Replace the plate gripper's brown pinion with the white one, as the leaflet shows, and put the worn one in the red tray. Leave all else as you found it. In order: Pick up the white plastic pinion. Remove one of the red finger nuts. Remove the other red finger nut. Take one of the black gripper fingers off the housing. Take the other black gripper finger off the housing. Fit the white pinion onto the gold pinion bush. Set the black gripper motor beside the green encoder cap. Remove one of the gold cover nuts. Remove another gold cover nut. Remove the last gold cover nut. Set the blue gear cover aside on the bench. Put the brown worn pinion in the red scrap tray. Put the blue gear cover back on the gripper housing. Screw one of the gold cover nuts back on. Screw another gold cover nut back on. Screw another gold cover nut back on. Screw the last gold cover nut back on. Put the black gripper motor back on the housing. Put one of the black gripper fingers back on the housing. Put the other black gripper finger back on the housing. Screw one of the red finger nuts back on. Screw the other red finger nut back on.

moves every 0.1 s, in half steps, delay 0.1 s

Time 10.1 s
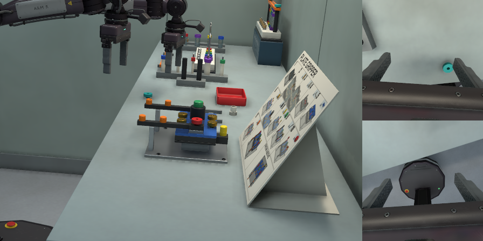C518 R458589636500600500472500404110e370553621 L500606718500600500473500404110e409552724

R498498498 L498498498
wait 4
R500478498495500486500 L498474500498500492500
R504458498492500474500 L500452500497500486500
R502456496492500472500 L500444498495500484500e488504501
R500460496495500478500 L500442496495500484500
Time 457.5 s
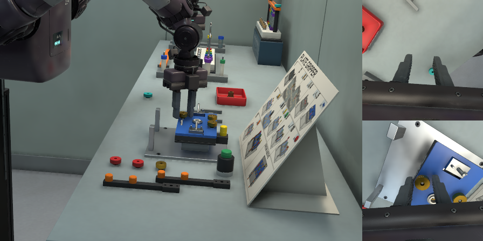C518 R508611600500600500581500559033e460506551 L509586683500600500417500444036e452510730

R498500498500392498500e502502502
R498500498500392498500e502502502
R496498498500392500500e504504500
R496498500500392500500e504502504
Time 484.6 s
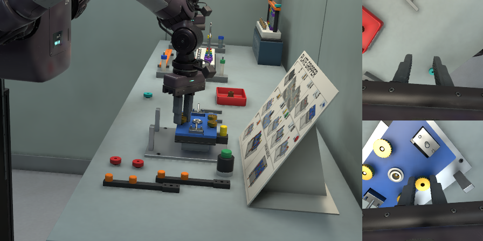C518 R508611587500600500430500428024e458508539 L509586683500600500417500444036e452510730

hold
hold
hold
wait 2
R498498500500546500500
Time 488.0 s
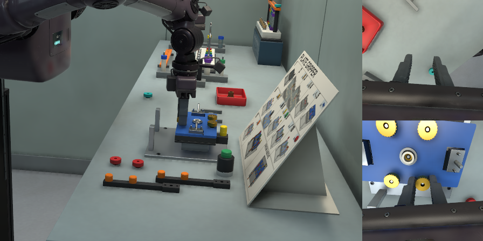C518 R508611587500600500510500400024e461520533 L509586683500600500417500444036e452510730

hold
R498500498500500500514
R498500498500500500509
hold
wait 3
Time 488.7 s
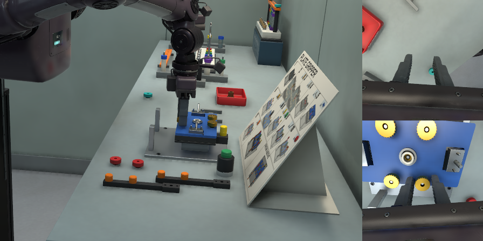C518 R508611587500600500509500400033e461520533 L509586683500600500417500444036e452510730

R496498500500476500500
R496498500500432500500e497482510
R496498500500400498500
R498498498500392498500
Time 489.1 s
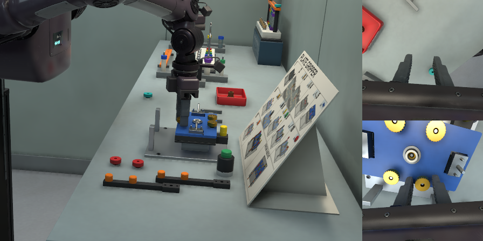C518 R508611587500600500533500406033e461518534 L509586683500600500417500444036e452510730

R498498498500392500500e497476518
R498498500500392500500
R496498500500390500500
R496498498500390500500e494474522
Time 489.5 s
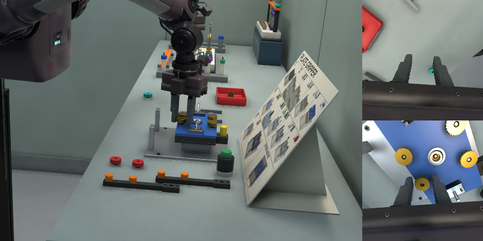C518 R508611587500600500592500461033e459513536 L509586683500600500417500444036e452510730

R498498498500392500500
R498498498500392500500e499488514
R498498500500392500500
R498498498500392500500e502502502
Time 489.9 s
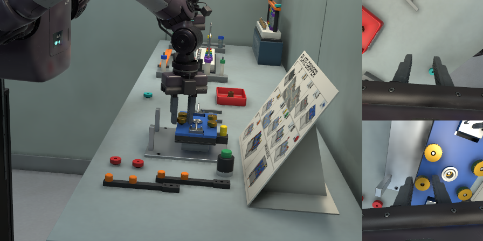C518 R508611587500600500591500542033e458508540 L509586683500600500417500444036e452510730

R498498498500392498500e504508498
R498500498500392500500e502504500
R496500498500390500500e504504502
R496498500500390500500
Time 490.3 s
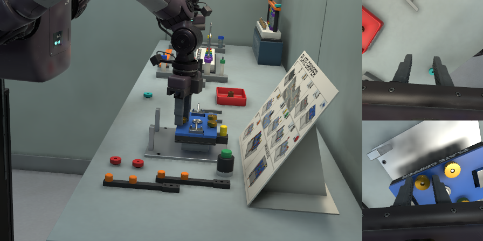C518 R508611587500600500530500595033e458508540 L509586682500600500417500444036e452510730

R498498500500392500500e502502502
R498498498500392500500e504508498
R498498498500392500500e502504500
R498498498500390500500e504504502
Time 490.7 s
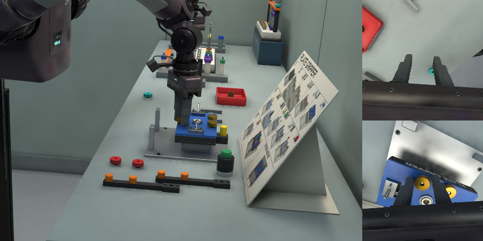C518 R508611587500600500449500586033e458508540 L509586683500600500417500444036e452510730

R496500500500390500500
R496500498500392500500e504502502
R496498498500392500500e504508498
R498498498500392500500e504504502
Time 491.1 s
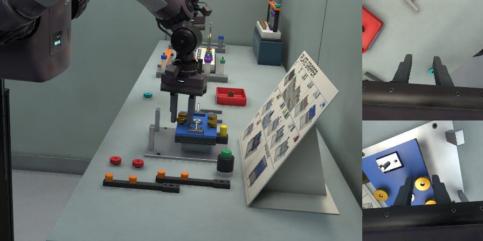C518 R508611587500600500402501520033e457507540 L509586683500600500417500444036e452510730

R498498498500390500500
R498498500500390500500
R496498500500416500500
R496498500500460500500
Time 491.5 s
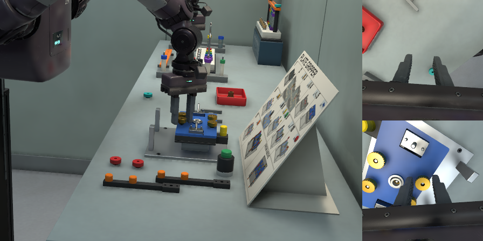C518 R508611587500600500419500441033e457505541 L509586682500600500417500444036e452510730

R498498498
hold
hold
R498500498500502500467
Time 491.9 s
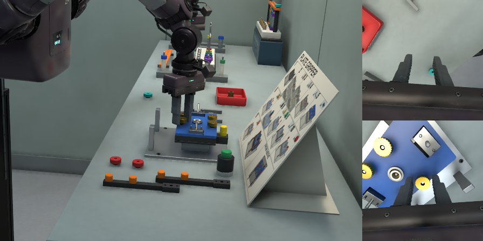C518 R508611587500600500431500427033e456504542 L509586683500600500417500444036e452510730

hold
hold
hold
hold
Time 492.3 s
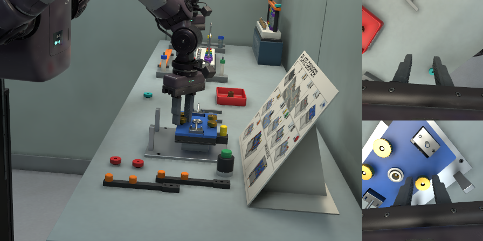C518 R508611587500600500431500428032e456504542 L509586683500600500417500444036e452510730

hold
hold
hold
R498498500500524500500
R498500500500568500500
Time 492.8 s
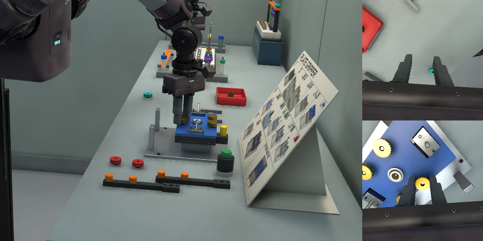C518 R508611587500600500429500430023e456504542 L509586683500600500417500444036e452510730

R498500500500598500500
R498500500500608500500
R498500500500610500500
R498500500500610500500
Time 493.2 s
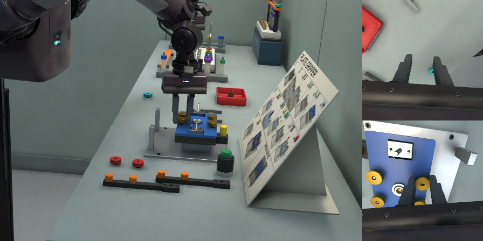C518 R508611587500600499400500495023e458509539 L509586682500600500417500444036e452510730

R498500500500610500500e509526489
R498500500500610500500
R498500500500608498500
R498500500500608498500
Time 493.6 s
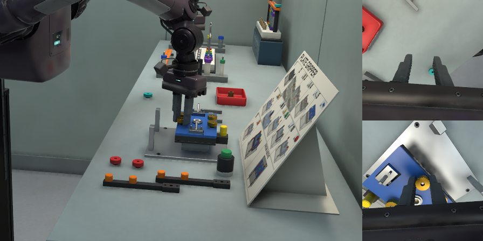C518 R508611587500600500430500571023e460514536 L509586683500600500417500444036e452510730

R498500500500610500500e507522492
R498500500500610498500e502506500
R498500500500608498500e502502502
R498500500500608500500e502500504
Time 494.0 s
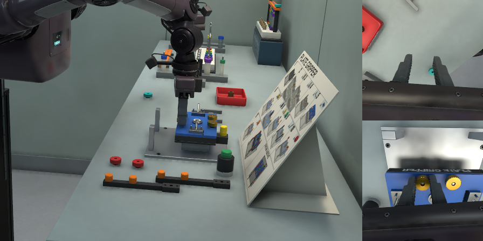C518 R508611587500600500506500600023e461518534 L509586682500600500417500444036e452510730

R498500498500608500500e504504502
R498500498500610500500e502500504
R498500498500610500500e502502502
R498500498500608500500e504506502
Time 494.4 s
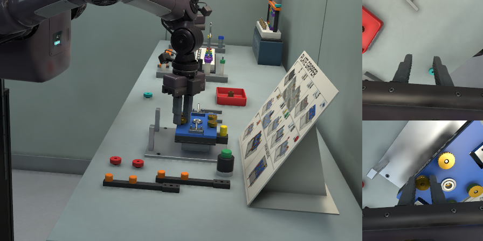C518 R508611587500600500578500563023e461518534 L509586683500600500417500444036e452510730

R498500498500610500500e504504502
R498500498500610500500e502502502
R498500498500608500500e502500504
R498500498500608500500e502500504
